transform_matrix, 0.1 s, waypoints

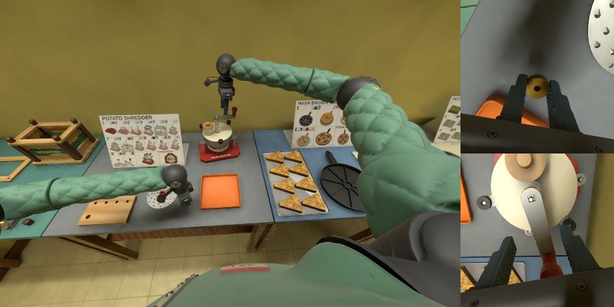R 843 -161 295, 0 7 -100, 100 1 0, 55. L 506 102 45, 0 0 -100, 97 26 0, 25. Base. Head -14 47. Camera 141 -19 738, 65 -16 -74, -24 -97 0
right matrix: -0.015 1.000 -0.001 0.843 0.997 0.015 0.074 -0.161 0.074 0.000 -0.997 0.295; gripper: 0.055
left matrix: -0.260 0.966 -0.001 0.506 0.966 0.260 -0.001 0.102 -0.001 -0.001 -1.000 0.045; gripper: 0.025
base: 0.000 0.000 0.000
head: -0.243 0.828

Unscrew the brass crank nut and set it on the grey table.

left matrix: -0.224 0.975 0.002 0.502 0.975 0.224 -0.002 0.105 -0.002 0.001 -1.000 0.033; gripper: 0.000
